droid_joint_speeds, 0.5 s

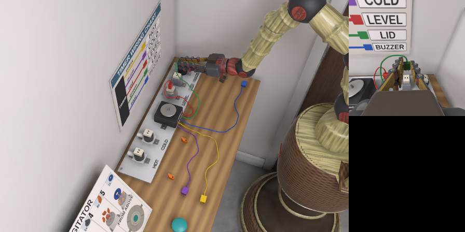R joints 23 15 44 106 -18 -58 3, 686 -196 159, 95 -11 -29, -11 -99 4, 21. Torso joints 200. Camera 417 907 1385, 15 -55 -82, -96 -27 0

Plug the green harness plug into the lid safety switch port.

[0.01, 0.15, 0.04, -0.12, -0.03, -0.11, 0.06, 1.00, 0.000]
